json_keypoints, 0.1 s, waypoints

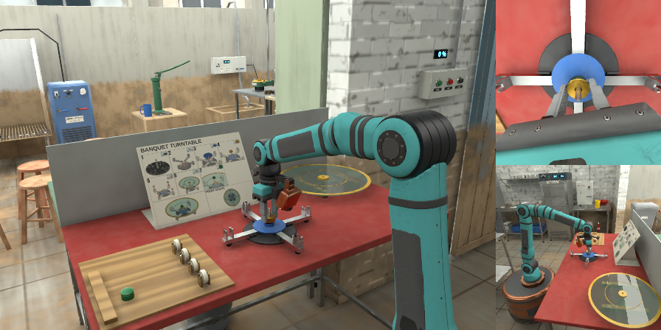R 683 112 62, 1 1 -100, 43 -90 0, 39. Camera -443 540 626, 91 -29 -30, -31 -95 -3
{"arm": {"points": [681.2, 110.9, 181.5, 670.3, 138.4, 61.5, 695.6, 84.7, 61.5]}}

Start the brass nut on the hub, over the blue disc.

{"arm": {"points": [681.1, 110.5, 180.5, 667.3, 142.2, 60.5, 698.0, 80.0, 60.6]}}
